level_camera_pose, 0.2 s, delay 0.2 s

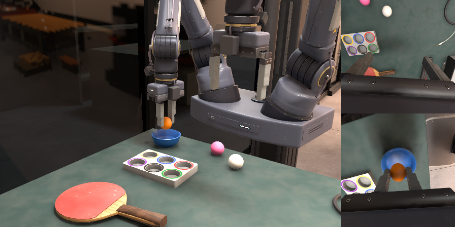R -12 339 972, 0 100 -1, 72 1 70, 34. L 143 170 700, 0 100 0, 70 0 -72, 110. Camera 418, 0 31 95, 100 -1 0
R497585493500600499572501570034 L536542425500600500570500428110

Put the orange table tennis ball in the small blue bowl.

R497587494500600500572500570030
